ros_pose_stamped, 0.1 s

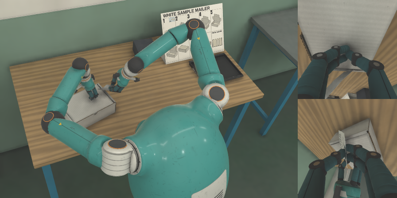R 488 -41 957, 44 20 -88, -83 46 -31, 0, tips 0 -10 145, 12 2 146, -12 2 146. L 544 47 897, 1 -21 -98, 100 4 0, 0, tips 0 5 143, 12 -3 145, -12 -6 146. Base. Camera -416 582 2123, 48 -46 -75, -61 -78 10
right_pose: {position: {x: 0.4876, y: -0.0408, z: 0.9565}, orientation: {x: -0.521, y: 0.816, z: -0.034, w: 0.247}}
right_gripper: {position: 0.0000}
right_thumb: {thumb_x: 0.0000, thumb_y: -0.0100, thumb_z: 0.1452}
right_index: {index_x: 0.0115, index_y: 0.0025, index_z: 0.1461}
right_middle: {middle_x: -0.0115, middle_y: 0.0023, middle_z: 0.1461}
left_pose: {position: {x: 0.5444, y: 0.0467, z: 0.8965}, orientation: {x: 0.690, y: 0.716, z: -0.072, w: 0.075}}
left_gripper: {position: 0.0000}
left_thumb: {thumb_x: 0.0000, thumb_y: 0.0045, thumb_z: 0.1431}
left_index: {index_x: 0.0115, index_y: -0.0035, index_z: 0.1448}
left_middle: {middle_x: -0.0115, middle_y: -0.0061, middle_z: 0.1461}
base: {forward: 0.0000, left: 0.0000, turn_left: 0.000}

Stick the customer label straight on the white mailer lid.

right_pose: {position: {x: 0.4861, y: -0.0416, z: 0.9698}, orientation: {x: -0.532, y: 0.801, z: -0.072, w: 0.265}}
right_thumb: {thumb_x: 0.0000, thumb_y: 0.0049, thumb_z: 0.1380}
right_index: {index_x: 0.0115, index_y: -0.0079, index_z: 0.1402}
right_middle: {middle_x: -0.0115, middle_y: -0.0098, middle_z: 0.1400}
left_pose: {position: {x: 0.5453, y: 0.0475, z: 0.8898}, orientation: {x: 0.690, y: 0.716, z: -0.073, w: 0.075}}
left_thumb: {thumb_x: 0.0000, thumb_y: 0.0040, thumb_z: 0.1430}
left_index: {index_x: 0.0115, index_y: -0.0041, index_z: 0.1464}
left_middle: {middle_x: -0.0115, middle_y: -0.0057, middle_z: 0.1459}
base: {forward: 0.0001, left: -0.0001, turn_left: 0.000}
